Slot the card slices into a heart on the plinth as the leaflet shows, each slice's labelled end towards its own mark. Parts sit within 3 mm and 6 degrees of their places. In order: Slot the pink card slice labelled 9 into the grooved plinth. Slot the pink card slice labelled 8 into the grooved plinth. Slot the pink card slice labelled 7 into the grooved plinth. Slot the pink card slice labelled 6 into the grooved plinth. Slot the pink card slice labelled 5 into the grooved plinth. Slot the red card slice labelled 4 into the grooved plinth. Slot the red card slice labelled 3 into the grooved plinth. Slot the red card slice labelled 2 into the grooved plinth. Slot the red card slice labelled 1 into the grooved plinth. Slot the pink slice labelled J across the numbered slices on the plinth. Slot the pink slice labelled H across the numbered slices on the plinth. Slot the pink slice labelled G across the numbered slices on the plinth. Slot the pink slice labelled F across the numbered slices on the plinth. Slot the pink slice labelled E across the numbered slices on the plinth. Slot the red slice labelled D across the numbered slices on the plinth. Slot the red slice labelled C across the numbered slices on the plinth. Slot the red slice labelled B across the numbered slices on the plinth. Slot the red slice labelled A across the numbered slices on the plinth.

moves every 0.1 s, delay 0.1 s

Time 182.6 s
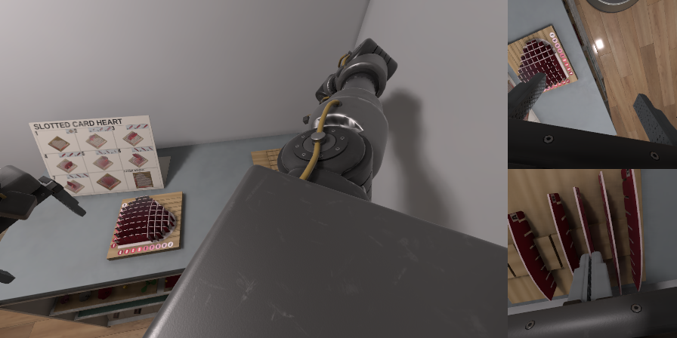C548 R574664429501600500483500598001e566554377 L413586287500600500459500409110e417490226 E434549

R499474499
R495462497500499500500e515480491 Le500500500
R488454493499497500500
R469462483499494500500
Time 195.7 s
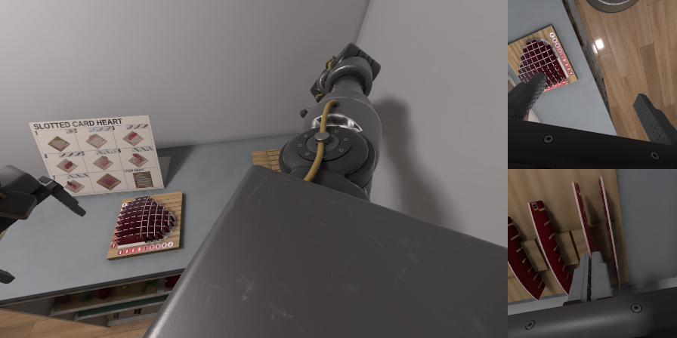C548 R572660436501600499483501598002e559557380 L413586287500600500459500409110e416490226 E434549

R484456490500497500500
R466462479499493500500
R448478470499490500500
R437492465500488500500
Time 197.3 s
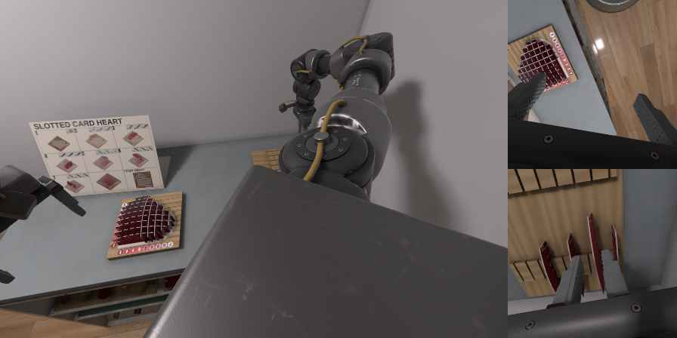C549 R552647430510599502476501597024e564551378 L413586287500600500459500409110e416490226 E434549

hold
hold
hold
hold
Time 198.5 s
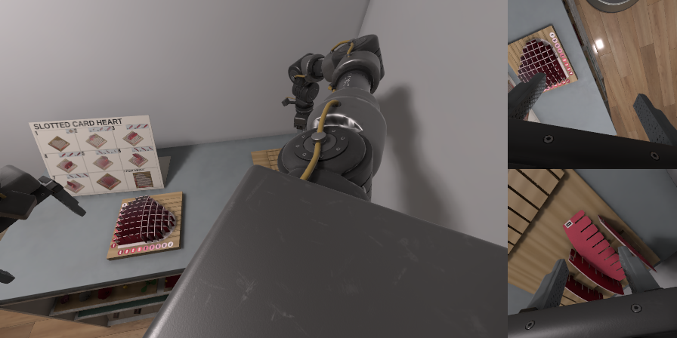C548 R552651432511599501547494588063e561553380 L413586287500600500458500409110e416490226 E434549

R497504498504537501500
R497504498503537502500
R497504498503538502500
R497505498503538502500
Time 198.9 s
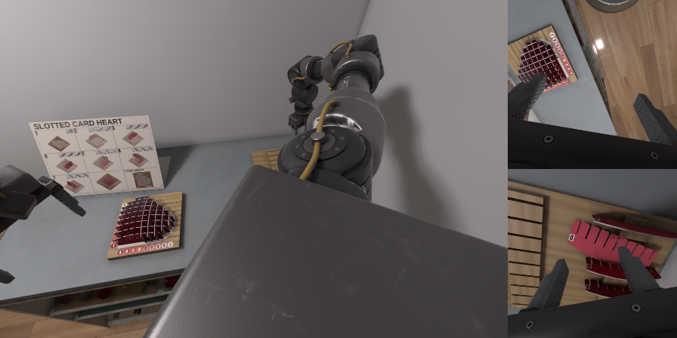C548 R551653432509600501584492553063e561553380 L413586287500600500459500409110e416490226 E434549

R497505498503538501500
R497504498503538501500
R497504498503538501500
R497504498503538501500
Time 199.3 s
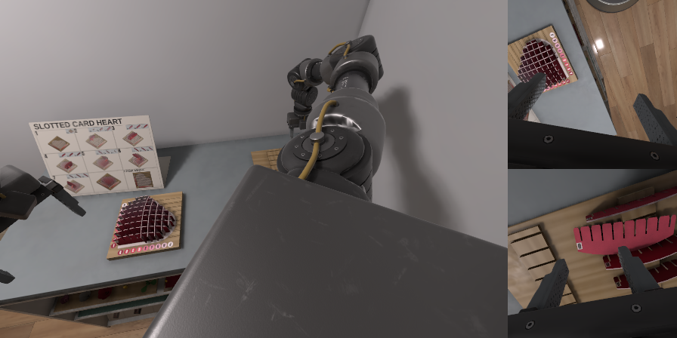C548 R550655431507600500600493504063e560554380 L413586287500600500459500409110e416490226 E434549

R497504498503538502500
R497504499502538502500
R498504498502538501500
R497504499502538501500
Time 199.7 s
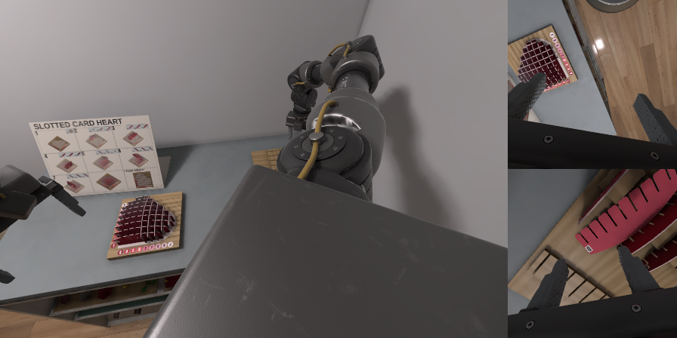C548 R549657430505600500588495453063e560554380 L413586287500600500459500409110e416490226 E434549

R497504498502538501500
R497504498502538501500
R497504498502538501500
R498504498502538501500
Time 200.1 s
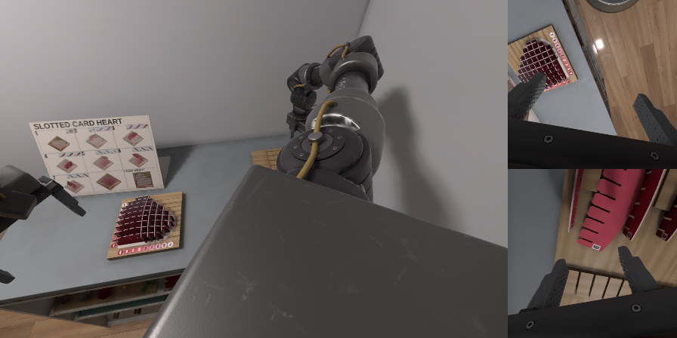C548 R547658430504600500554498416063e560554380 L413586287500600500459500409110e416490226 E434549

R497505498501536501500
R496505498501531501500
R497503499501519501500
R499501499
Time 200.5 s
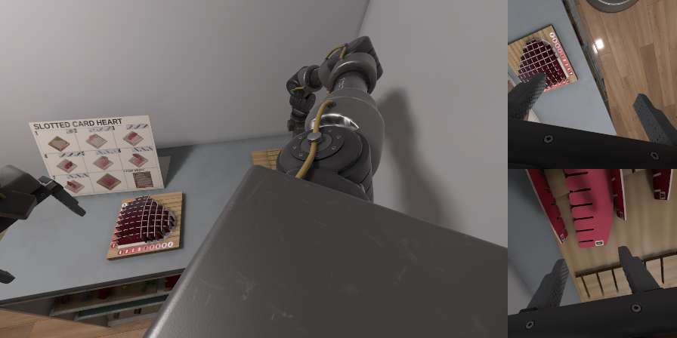C548 R546660429503600500508500400063e559554380 L413586287500600500459500409110e416490226 E434549

hold
hold
hold
R500507500
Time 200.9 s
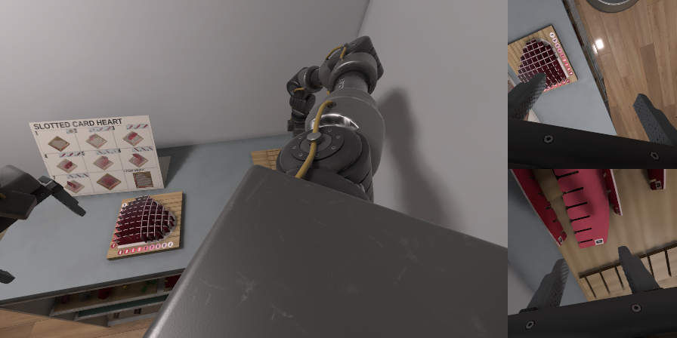C548 R546661429502600501502501400063e560554380 L413586287500600500459500409110e416490226 E434549

R500515499499500499500
R500522499
R499523499
R500524500
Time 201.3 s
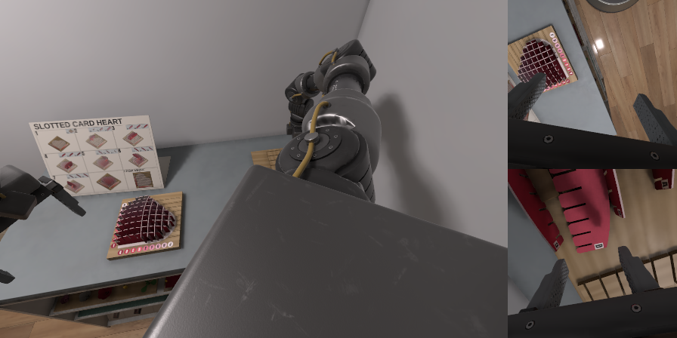C548 R546667429503600500502500400063e556557381 L413586287500600500459500409110e416490226 E434549

R500524499
R500522499
R500518499
R500510500
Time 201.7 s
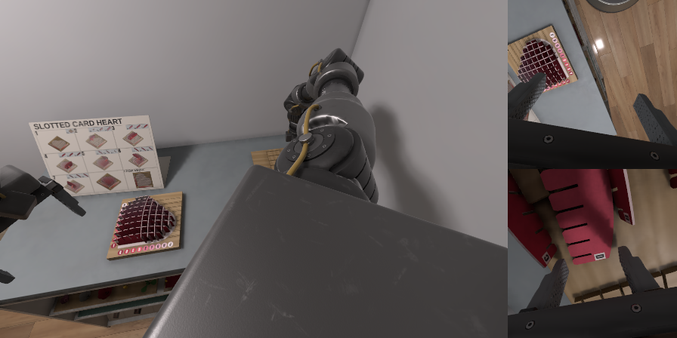C548 R546676429503600500502500400063e551562383 L413586287500600500459500409110e416490226 E434549

hold
R500500500
hold
hold
R500501500
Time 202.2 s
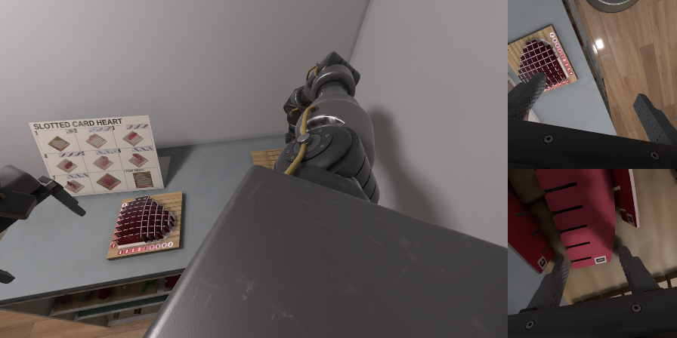C548 R546678429503600500502500400063e549564383 L413586287500600500459500409110e416490226 E434549

R500503500500499500500
R500505500
R500506500
hold
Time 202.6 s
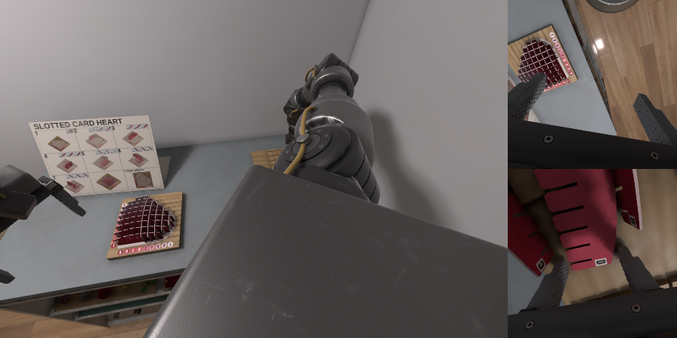C548 R546679429503600500502500400063e549564383 L413586287500600500459500409110e416490226 E434549

R500500500
hold
R500500500
hold
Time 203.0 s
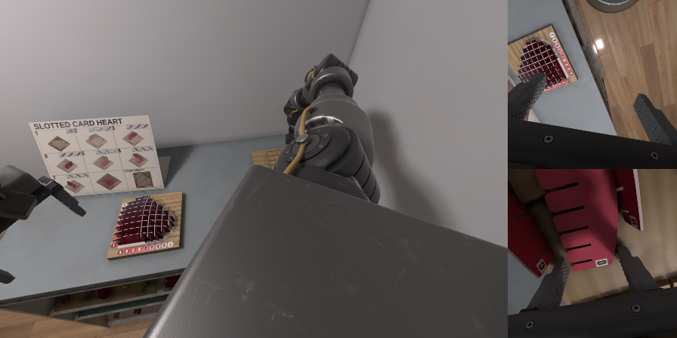C548 R546679429503600500502500400063e549565383 L413586287500600500458500409110e416490226 E434549

hold
hold
hold
R499500500500500500497
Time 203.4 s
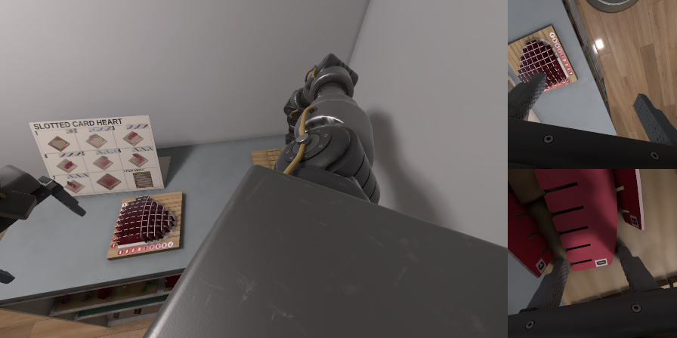C548 R546679429503600500502500400063e549565383 L413586287500600500459500409110e416490226 E434549

R499500500500500500496
hold
R500500499500500500497
hold
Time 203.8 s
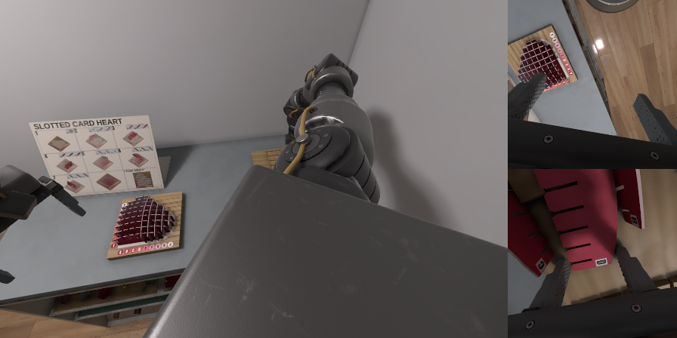C548 R546679429503600500502500400056e549565383 L413586287500600500459500409110e416490226 E434549

R500500499500500500497
hold
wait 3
R500498500
R500495500
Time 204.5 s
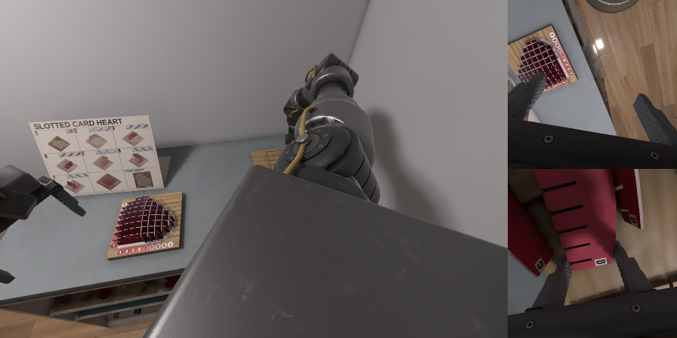C548 R546679429503600500502500400055e549564383 L413586287500600500459500409110e416490226 E434549

R498492500
R495489500
R492486499
R489483499
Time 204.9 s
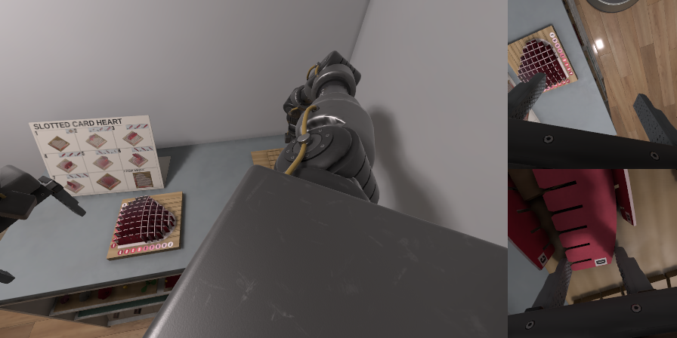C548 R545677429503600500502500400055e550563383 L413586287500600500459500409110e416490226 E434549

R489481500
R490482500
R492485500
R495488499
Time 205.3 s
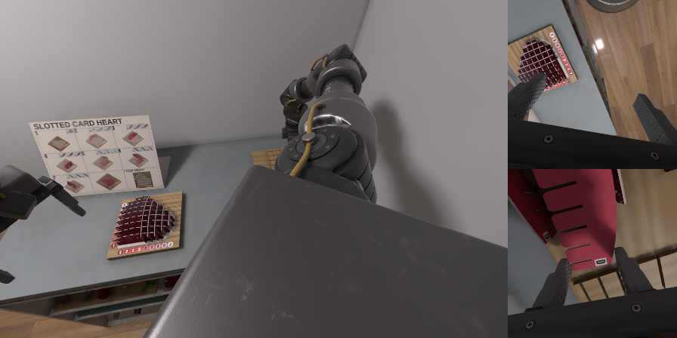C548 R541670429503600500502500400055e553559383 L413586287500600500459500409110e416490226 E434549

hold
R499497499
hold
hold
hold
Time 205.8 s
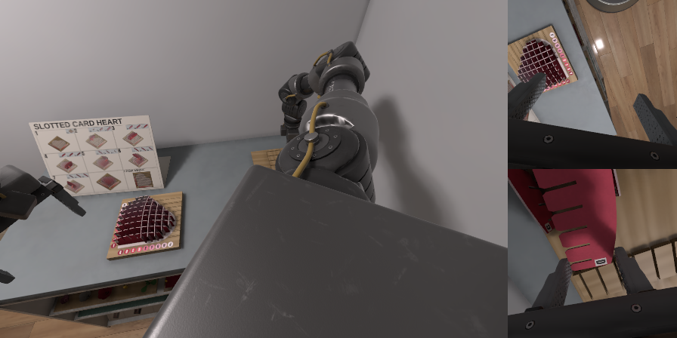C548 R540667429503600500502500400055e554558382 L413586287500600500459500409110e416490226 E434549

R494493500500495500500
R488487499499489499500
R484483498499483499500
R482484495499480500500
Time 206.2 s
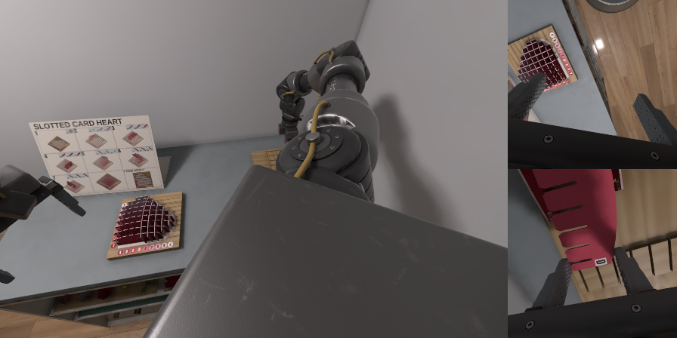C548 R537664428504600500512499401055e554557382 L413586287500600500459500409110e416490226 E434549

R478488489499477500500
R473492481499476500500
R468496473499476499500
R466498469498477500500
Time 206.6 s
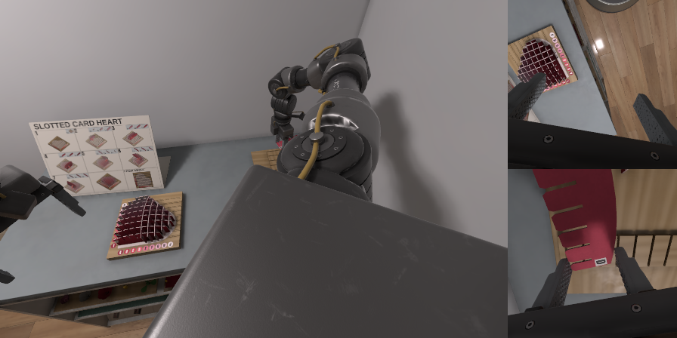C548 R527659423504600500542498409055e554556382 L413586287500600500459500409110e416490226 E434549

R466500468498476500500
R468501469498475500500
R469501469499474500500
R470501469498475500500
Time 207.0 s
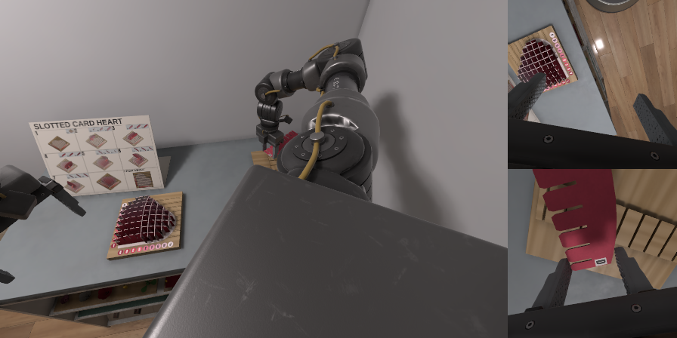C548 R514659411504600499569497428055e553556383 L413586287500600500459500409110e416490226 E434549

R469501469498475500500
R468502470498475500500
R469502470498475500500
R469501470498475500500
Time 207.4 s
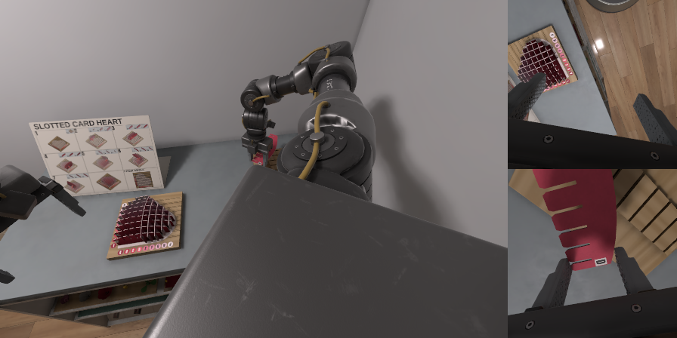C548 R502660399505600499590495456055e548557384 L413586287500600500459500409110e416490226 E434549

R469501469498475500500e477505505
R469501470498475500500e474504505
R469501470498475500500e471504505
R470501470498475500500
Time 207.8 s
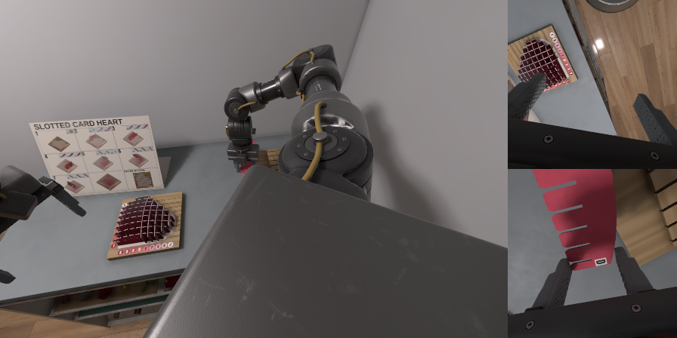C548 R490661387505600498599495489055e539560386 L413586287500600500459500409110e416490226 E434549

R469501469498474500500
R470502469498475500500
R469502469498475500500
R469501470498475500500
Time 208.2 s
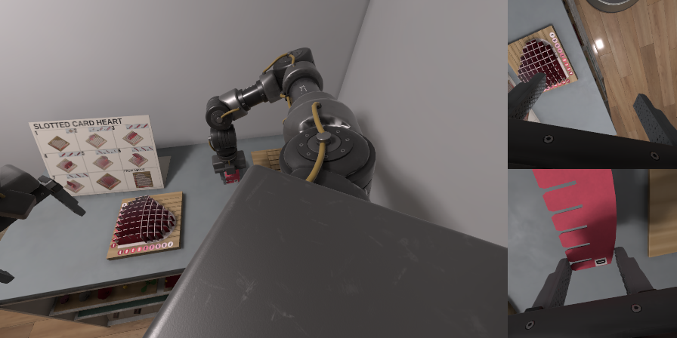C548 R478661375506600498597495524055e527562387 L413586287500600500459500409110e417490226 E434549

R469501471498475501500
R468502472498475501500
R467503474498475500500
R465504477498476500500e456505492
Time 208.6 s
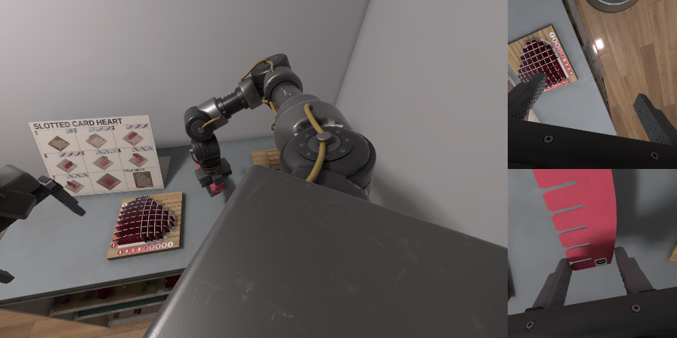C548 R466662364506600497583496556055e513565387 L413586287500600500459500409110e416490226 E434549

R461506481499483500500e456505490
R458507484499491501500e457506488
R459508487
R463508491
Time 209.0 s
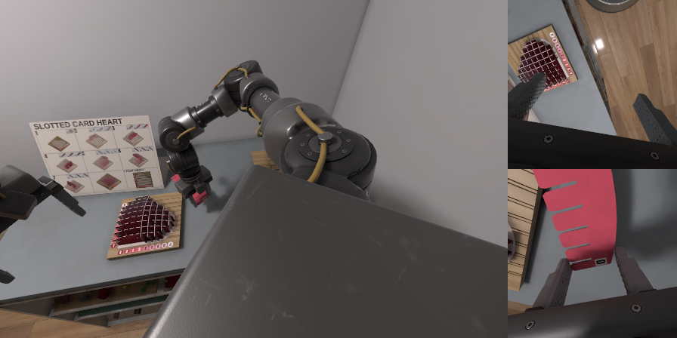C548 R450664357507600497570498572055e496568383 L413586287500600500459500409110e417490226 E434549

R470507494
R478505496
R488502498
hold
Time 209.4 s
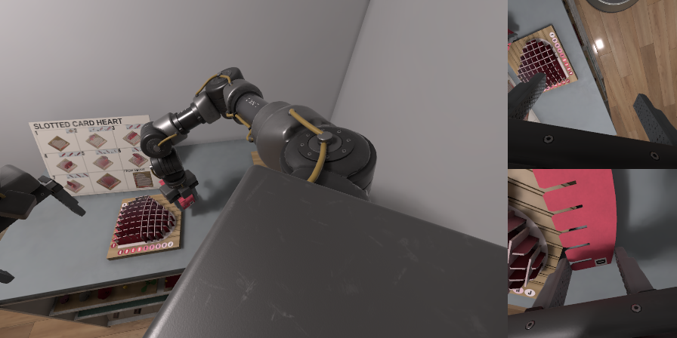C548 R439667355507600497570498571055e484570378 L413586287500600500459500409110e417490226 E434549

hold
R500500500
hold
R500503500500499500500
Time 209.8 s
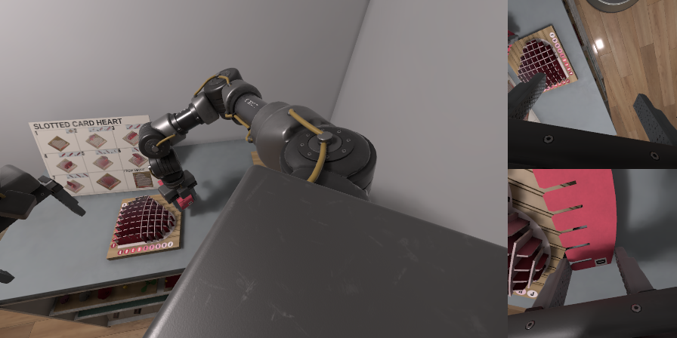C548 R438667354506600497570498571055e483571378 L413586287500600500459500409110e416490226 E434549

R500509500
R500515500
R500516500
R500513500
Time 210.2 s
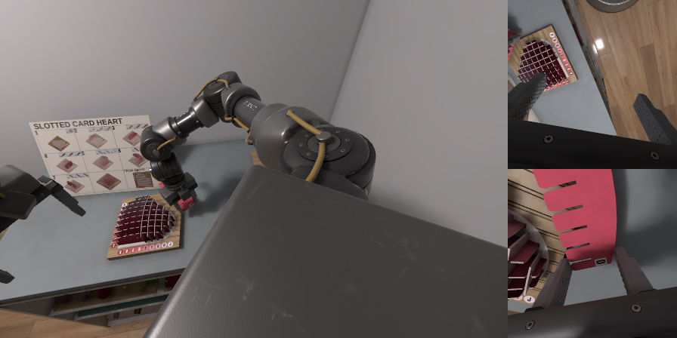C548 R438671355507600497569498572055e483572377 L413586287500600500459500409110e416490226 E434549

hold
hold
hold
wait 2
R500501500
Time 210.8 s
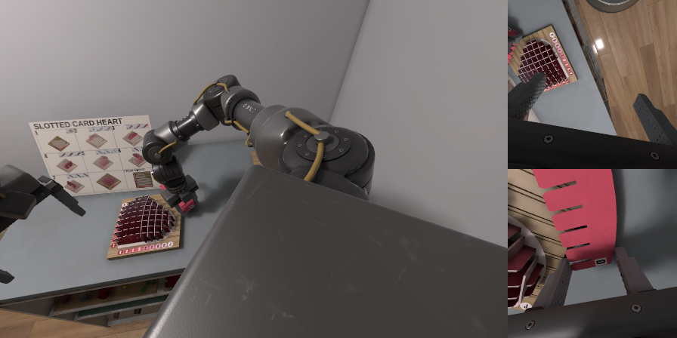C548 R438674355506600497569498572055e483574376 L413586287500600500459500409110e416490226 E434549

R500503500
R500506500
R500506500
R501505500
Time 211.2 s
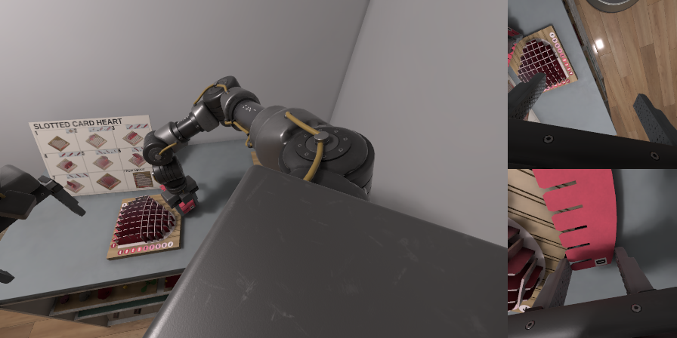C548 R438675355506600497569498572055e482575376 L413586287500600500459500409110e416490226 E434549

hold
R500500500
hold
hold
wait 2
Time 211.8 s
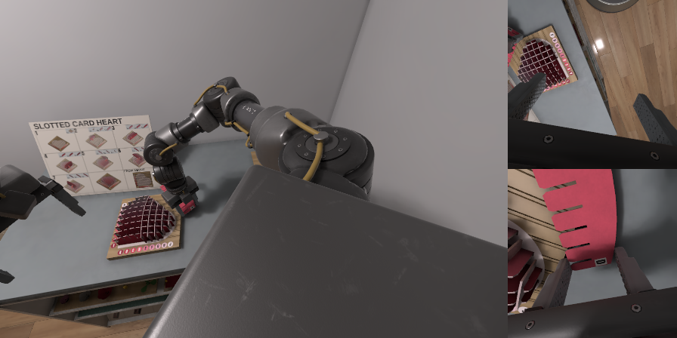C548 R438675355506600497569498572055e482575376 L413586287500600500459500409110e416490226 E434549

hold
R500500499500500500509
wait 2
R500500499
hold
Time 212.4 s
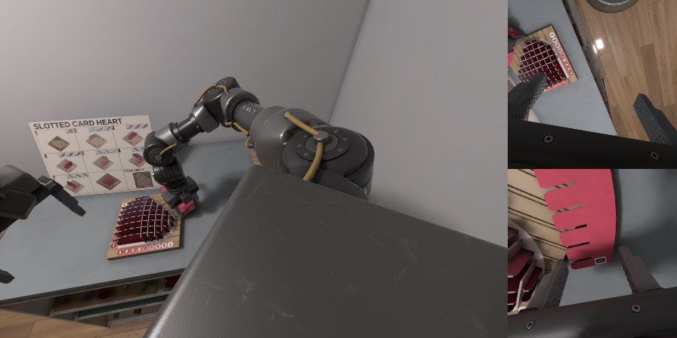C548 R438675354506600497569498572064e482575376 L413586287500600500459500409110e416490226 E434549

hold
R500490500
R500480500
R500468500
R500463500e503475507
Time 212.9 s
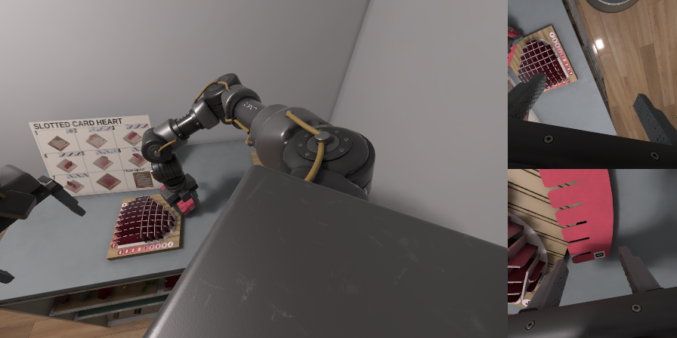C548 R438671354506600497569498572064e483574377 L413586287500600500459500409110e417490226 E434549

R500465500e500471506
R500474500
R500486500
R500495500
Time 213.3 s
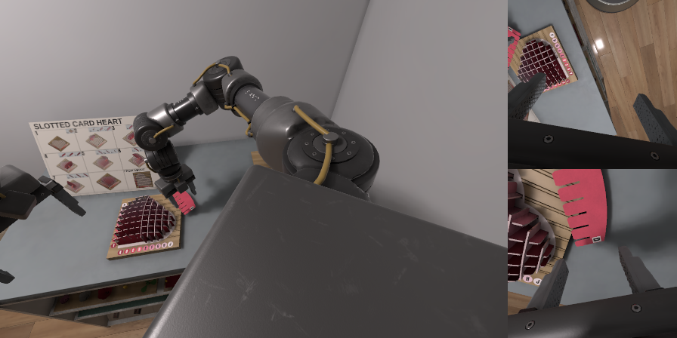C548 R438658355506600497569498572064e484564379 L413586287500600500459500409110e416490226 E434549

hold
hold
hold
R499501505495500505489
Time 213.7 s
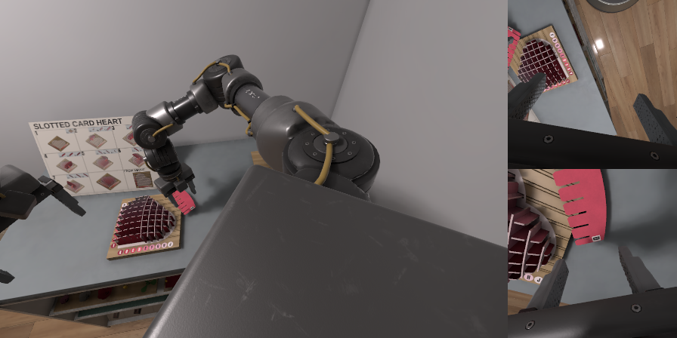C548 R438658355506600497569498572064e484563379 L413586287500600500459500409110e417490226 E434549

R497501511490500510477
R496502517487501514500
R496502518487501515467
R496502518487501515500
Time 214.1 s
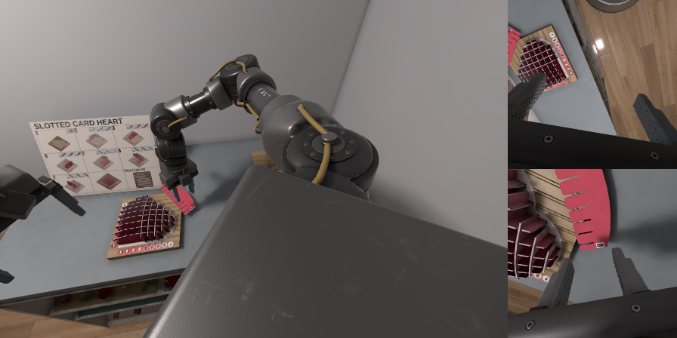C548 R437659359493598484569516571041e493564383 L413586287500600500459500409110e416490226 E434549

R495500517487500516500
R494500516487500516500
R495500517487501516500
R496500517487501515500
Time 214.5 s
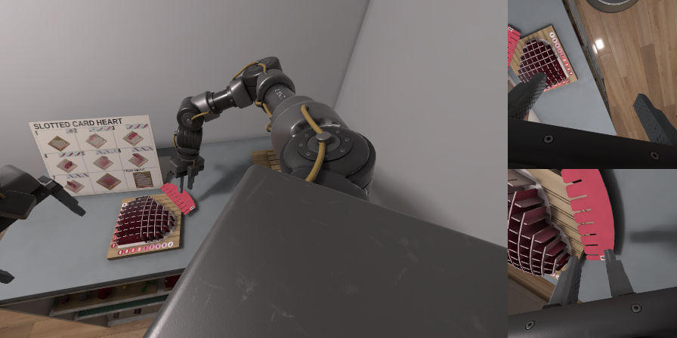C548 R435659366474591467563542566030e508567386 L413586287500600500459500409110e417490226 E434549

R496500518486501515500
R496501516487501515500
R496504514488501515500
R497510513491500512500
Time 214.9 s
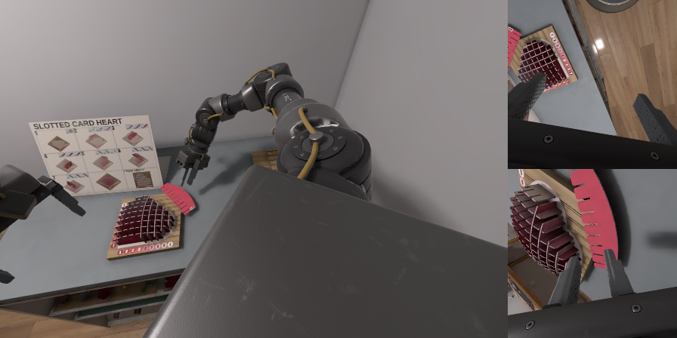C549 R434659372456576453553564555030e515571386 L413586287500600500459500409110e416490226 E434549

R499517512494500507500
R499521508497500503500
R499523503
R500516500
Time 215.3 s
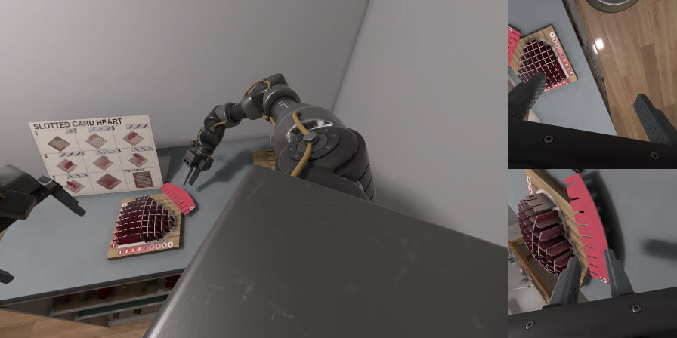C548 R433666377450568447547573550030e513577384 L413586287500600500459500409110e416490226 E434549

hold
R500500500
hold
hold
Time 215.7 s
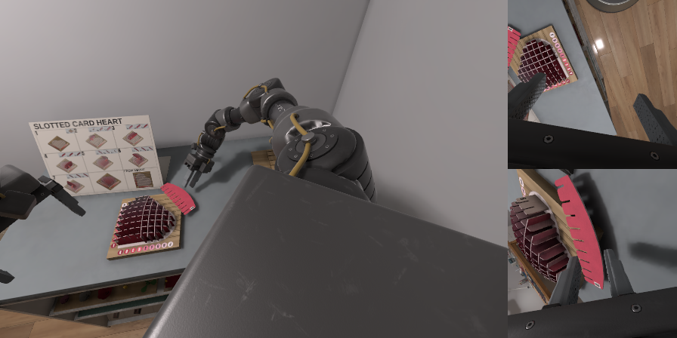C548 R433669377450568447547573550030e512580383 L413586287500600500459500409110e416490226 E434549

R494506496
R488512491
R486517487
R487516488
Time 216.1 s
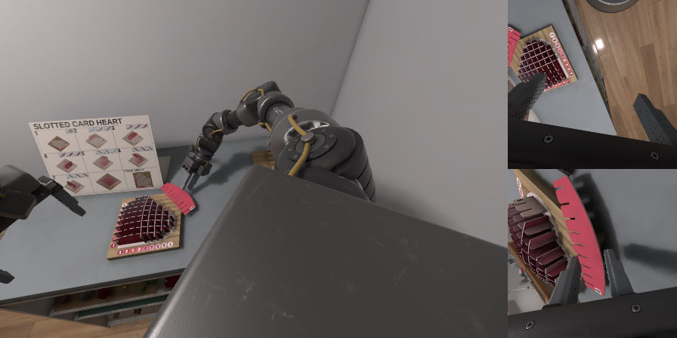C548 R430672374450568447547573550030e509581382 L413586287500600500459500409110e416490226 E434549

R492511492500501500500
hold
R500498499
R499496498
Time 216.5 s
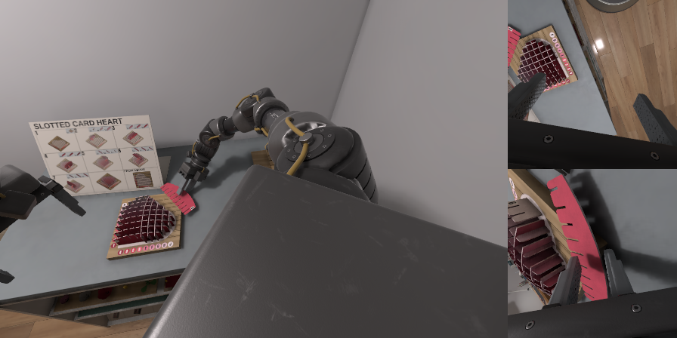C548 R428675372450568447547573550030e506585380 L413586287500600500458500409110e417490226 E434549

R499494498
R499493499
R499491500
R499491499
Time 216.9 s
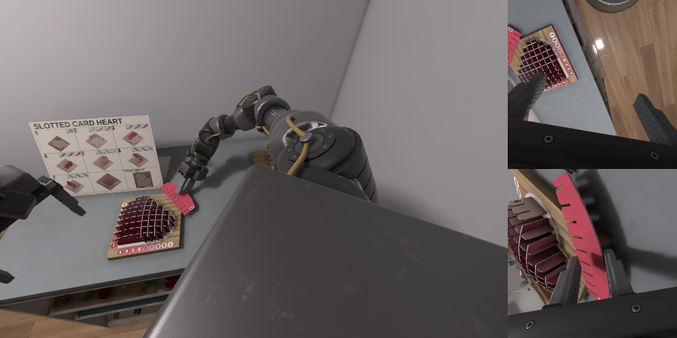C548 R427673371449568447547573549030e507584381 L413586287500600500459500409110e417490226 E434549

R499492498
R499492498
R498492498
R498492498
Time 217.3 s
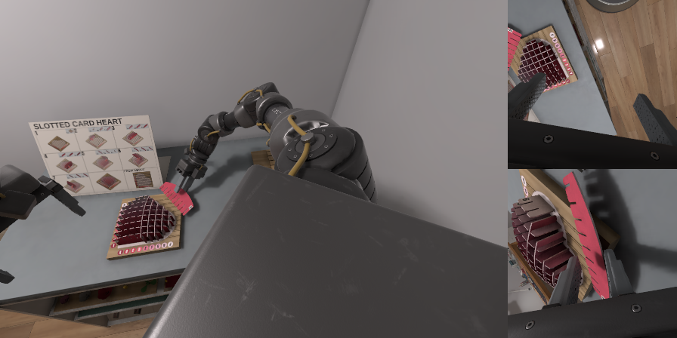C548 R427670371449568447547573550030e508582382 L413586287500600500459500409110e416490226 E434549

R498492498
R499491498
hold
R500497499
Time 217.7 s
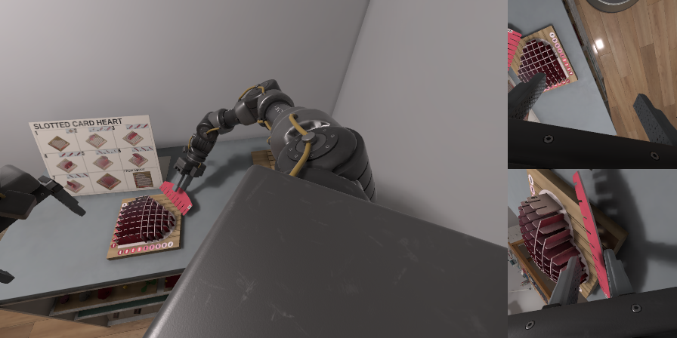C548 R426667370449568447547573550030e509580383 L413586287500600500459500409110e417490226 E434549

hold
R499500500500500500470
R500500500
hold
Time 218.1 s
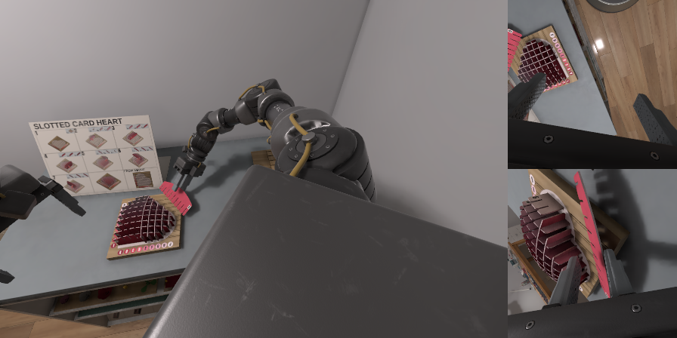C548 R426667370449568447547573549026e509580383 L413586287500600500459500409110e417490226 E434549

hold
hold
hold
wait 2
R500497500
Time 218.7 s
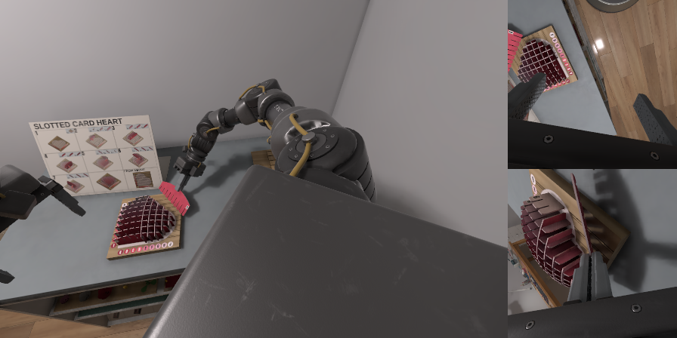C548 R426666370449568447547573549002e509580383 L413586287500600500459500409110e416490226 E434549

R500493500
R500487500
R500485500
R499481499501502495500
